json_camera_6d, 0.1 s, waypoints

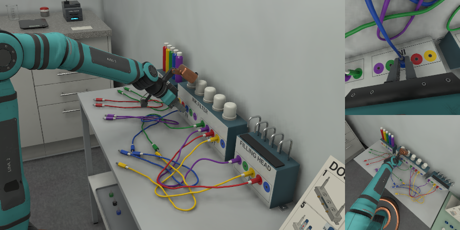R 36 -28 1441, 62 50 60, -39 -47 79, 14. Camera 710, 2 -89 -46
{"arm": {"position": [0.036, -0.028, 1.441], "rotation": [-0.679, 0.728, 0.096, -0.391, -0.469, 0.792], "gripper": 0.014}}

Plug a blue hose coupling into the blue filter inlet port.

{"arm": {"position": [0.048, -0.029, 1.446], "rotation": [-0.655, 0.749, 0.101, -0.392, -0.451, 0.802], "gripper": 0.000}}
